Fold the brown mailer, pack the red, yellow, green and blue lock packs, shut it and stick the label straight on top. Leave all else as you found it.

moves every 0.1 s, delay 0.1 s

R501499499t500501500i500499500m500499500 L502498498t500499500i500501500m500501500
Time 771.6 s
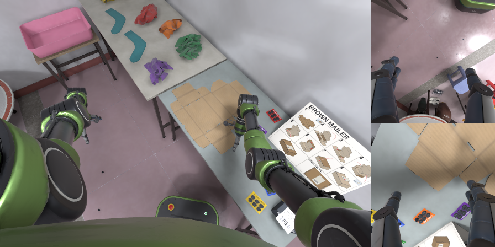C562 R567727348500600500516500599126t500425646i512574647m488574647e562639285 L370727358500600500484500401126t500575645i512426647m488426647e410619315

R501497502501504502500t500509500i500491500m500491500 L507497501502498499500t500491500i500509500m500509500
R500494508503510504500t500512500i500488500m500488500 L517494505504494498500t500488500i500512500m500512500
R500491513505515507500t500511499i500489499m500489499 L527493508506491497500t500489500i500511500m500511500
R500490516507518508500t500510499i500490499m500490499 L532491511507490496500t500489500i500511500m500511500
R501487521508523510500t500511500i500489500m500489500 L540490515509487495500t500489500i500511500m500511500
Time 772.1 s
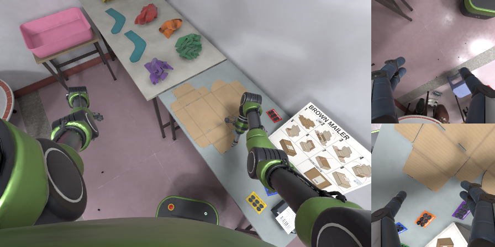C562 R567725352495600504528498596105t500438646i512560647m488560647e563639285 L376725360502600504491505401107t500563646i512439647m488439647e415627309

R500485526510528512500t500512500i500488500m500488500 L548489520511484493500t500489500i500511500m500511500
R499482531512533514500t500512500i500488500m500488500 L555488523513481492500t500489500i500511500m500511500
R499482532512534515500t500512500i500488500m500488500 L558487525514481492500t500489500i500511500m500511500
R499481532512535516500t500502500i500499500m500499500 L559487524514480492500t500489500i500511500m500511500
R499481532513535516500t500510500i500492500m500492500 L560487525514480491500t500496500i500503500m500503500
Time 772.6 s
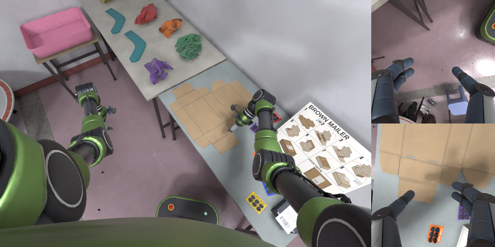C562 R566718365483596524567493574071t500455645i512543647m488543647e568640283 L397721370508597523517521404073t500545646i512456647m488456647e425638300

R498481532513535516500t500505500i500495500m500495500 L560487525514480491500i500501500m500501500
R498481532513535516500 L559488525514480491500t500496499i500503499m500503499
R497481533513535516500t500508499i500493500m500493500 L559488525512480489500t500485498i500512499m500512499
R497482533513536515500t500501500i500499500m500499500 L559488526509481487500t500499500i500501500m500501500
R497482533513536515500t500499500 L559487527505482484500t500502500i500499500m500499500
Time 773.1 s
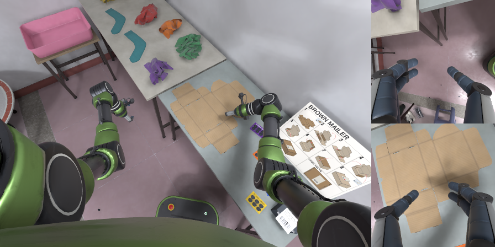C562 R564710380482585550596504529055t500464645i512536647m488536647e568643277 L423716382510590543547534419052t500534645i512465646m488465646e434645291

R497482532513535515500 L558488528502483482500i500497500m500497500
R497486523510526511500 L558488528500483480500i500499500m500499500
R498492512506514506500 L557488528499483479500
L557487527498483479500
L558487527498484479500
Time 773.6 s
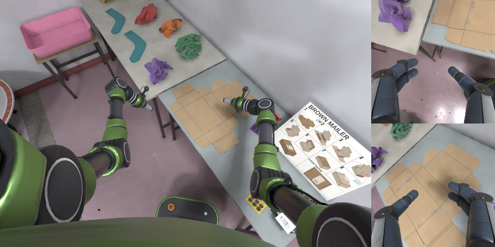C562 R564704391491575566598518493059t500461645i512538647m488538647e566646271 L448711394521585548574519435060t500539645i512462646m488462646e439644294

L559487527498484479500
L558488527498484479500
L557488527498483479500
L556488526499484479500
L542491520499488484500
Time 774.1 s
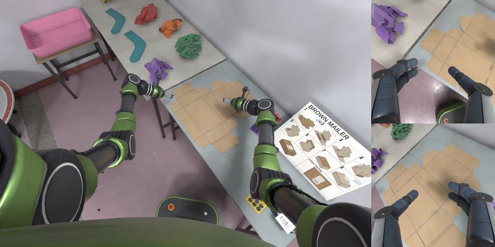C562 R563704391491574566598518492059t500461645i512538647m488538647e565647270 L473705406534578552589492455060t500539645i512462646m488462646e444641301

L523495511500493491500
hold
hold
hold
hold
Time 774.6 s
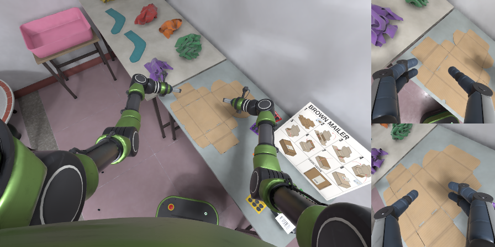C562 R563704391491574566598518493059t500461645i512538647m488538647e565647270 L482704411538575555591482462060t500539645i512462646m488462646e446639304

hold
L500498499
R500498499 L500498498
hold
hold
hold
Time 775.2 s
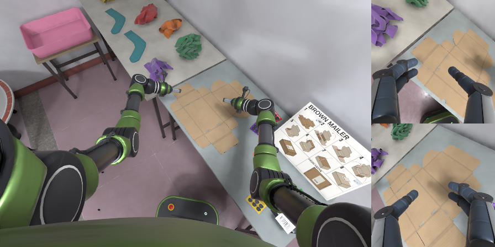C562 R563704391491574566598518493059t500461645i512538647m488538647e565647270 L482704410538574555591482462060t500539645i512462646m488462646e446639303

hold
B500503497
B501510491
B503518483
B504526476
B505534469
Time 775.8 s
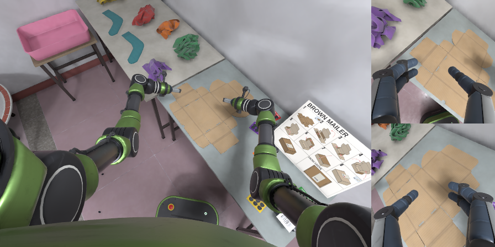C562 R563704391491574566598519493059t500461645i512538647m488538647e564647271 L481703411538575555591482462060t500539645i512462646m488462646e445639304

B506541462
B507547456
B508552451
B510557447
B511560443
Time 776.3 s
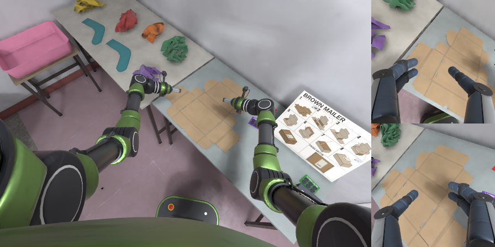C562 R563704391491574566598518493059t500461645i512538647m488538647e565647271 L482703411538574555591482462060t500539645i512462646m488462646e446639304

B511563440
B511565439
B512566438
B512566438
B511564440
